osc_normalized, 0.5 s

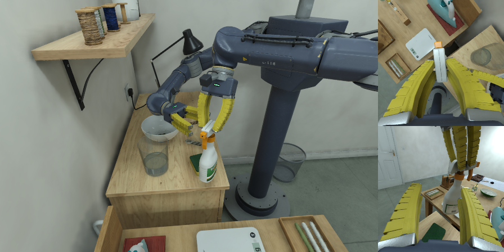R 621 194 228, -43 90 0, 90 43 0, 83. L 638 300 284, 34 26 -90, 62 -78 1, 21. Camera 884 729 625, -31 -77 -56, -92 39 -2

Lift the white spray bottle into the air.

[0.000, 0.000, 0.000, 0.000, 0.000, 0.000, -0.50, -0.320, -0.232, -0.003, -0.001, -0.003, -0.341, 0.93]
